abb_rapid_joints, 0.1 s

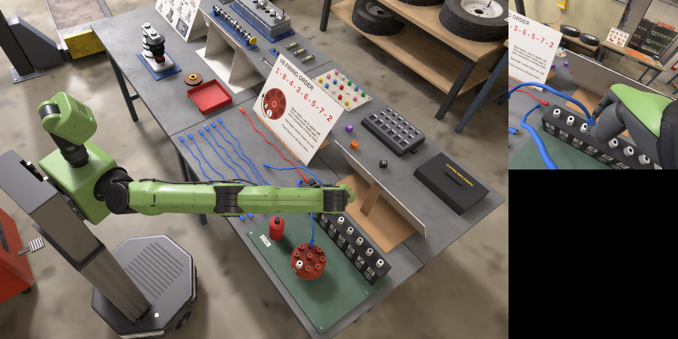R joints -51 121 28 64 142, 513 -650 1043, 3 24 -97, 97 -26 -4, 2, tips 15 35 124, 16 60 125, 7 45 62, -10 43 56. Torso joints 601. Base. Camera -149 -840 2113, 46 36 -81, 62 -78 0
MoveAbsJ [-51.4,121.5,28.4,64.2,142.1], vmax, fine, tool0;
g_MoveTo 2.4;
Set_thumb [15.2,35.2,123.6];
Set_index [16.0,59.9,125.1];
Set_middle [6.7,45.3,62.3];
Set_ring [-9.9,43.4,55.7];
Set_torso [601.1];
Set_base [0.0,0.0,0.0];

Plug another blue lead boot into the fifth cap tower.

MoveAbsJ [-51.3,121.4,28.5,64.3,142.1], vmax, fine, tool0;
g_MoveTo 0.0;
Set_thumb [21.5,73.2,102.6];
Set_index [23.7,21.8,102.0];
Set_middle [6.7,45.3,62.2];
Set_ring [-9.9,43.5,55.8];
Set_base [26.0,-1.1,-5.3];
